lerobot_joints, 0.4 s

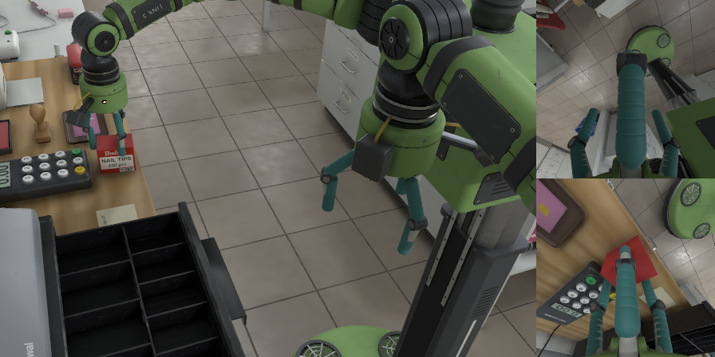R joints 97 50 -114 71 -79 74 -64, 550 -363 59, 0 1 -100, -99 12 0, 58. L joints 116 54 -79 132 -57 102 -97, 302 178 280, 0 0 -100, 0 -100 0, 102. Torso joints 785. Camera 609 553 712, -31 -70 -64, -93 36 6
{"right_j1.pos": 97.2, "right_j2.pos": 49.6, "right_j3.pos": -114.0, "right_j4.pos": 71.2, "right_j5.pos": -79.0, "right_j6.pos": 73.8, "right_j7.pos": -63.9, "right_grip.pos": 57, "left_j1.pos": 115.7, "left_j2.pos": 54.4, "left_j3.pos": -78.9, "left_j4.pos": 132.4, "left_j5.pos": -56.6, "left_j6.pos": 102.3, "left_j7.pos": -96.7, "left_grip.pos": 100, "t1.pos": 785.4}

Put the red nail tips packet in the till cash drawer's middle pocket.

{"right_j1.pos": 105.3, "right_j2.pos": 48.7, "right_j3.pos": -114.8, "right_j4.pos": 75.1, "right_j5.pos": -76.6, "right_j6.pos": 80.0, "right_j7.pos": -60.4, "right_grip.pos": 49, "left_j1.pos": 115.7, "left_j2.pos": 54.6, "left_j3.pos": -78.9, "left_j4.pos": 132.6, "left_j5.pos": -56.7, "left_j6.pos": 102.3, "left_j7.pos": -96.8, "left_grip.pos": 100, "t1.pos": 786.0}
